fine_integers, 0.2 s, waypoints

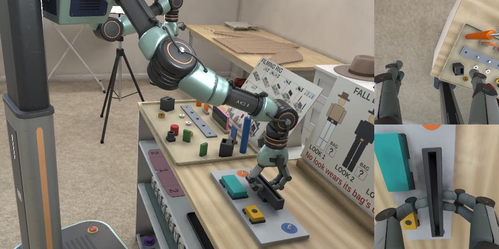R 347 -634 42, 1 1 -100, 95 -32 0, 19, tips 0 -20 127, 12 16 129, -12 16 129. L 565 186 218, 1 0 -100, 0 -100 0, 126, tips 0 75 145, 12 -74 147, -12 -74 147. Base. Camera -426 -1203 643, 58 71 -41, 80 -60 8
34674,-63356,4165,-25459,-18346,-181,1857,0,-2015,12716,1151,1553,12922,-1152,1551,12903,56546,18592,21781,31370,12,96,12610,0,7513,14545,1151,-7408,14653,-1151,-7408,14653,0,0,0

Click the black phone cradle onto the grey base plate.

34599,-63284,3697,-25388,-18259,-210,308,0,123,11557,1151,-277,12005,-1151,-170,12081,56760,18293,21760,31396,12,68,12610,0,7516,14543,1152,-7410,14652,-1151,-7410,14652,19,-5,2
